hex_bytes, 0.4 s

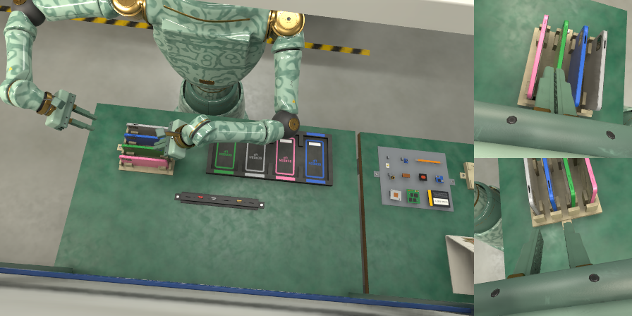R -393 983 472, 70 71 -5, -8 0 -100, 28. L -175 987 398, -68 73 6, 8 0 100, 1. Base. Camera 1131, 7 94 35, 100 -8 0

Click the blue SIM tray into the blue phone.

800800800800800800BF0AC9A16AB97F77F67FCFFF800800800
